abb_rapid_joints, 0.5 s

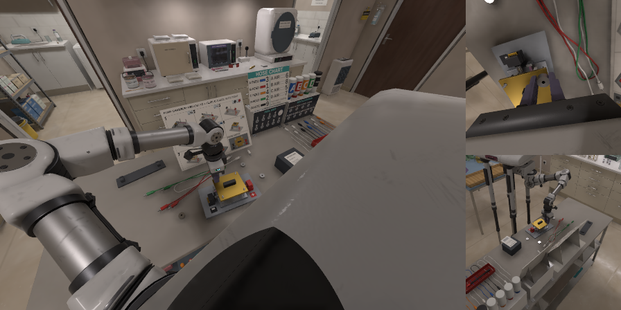R joints -19 110 96 119 75 75 -165, 565 -273 99, 1 0 -100, 92 -38 1, 22. Torso joints 656. Base. Camera 230 -56 601, 53 -49 -69, -68 -73 0
MoveAbsJ [-19.1,110.3,96.5,119.2,75.4,75.1,-164.6], vmax, fine, tool0;
g_MoveTo 22.5;
Set_torso [655.7];
Set_base [0.0,0.0,0.0];

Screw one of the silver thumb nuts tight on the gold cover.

MoveAbsJ [-19.1,110.0,97.1,119.5,76.1,74.6,-164.8], vmax, fine, tool0;
g_MoveTo 37.5;
Set_base [-0.1,-0.1,0.0];
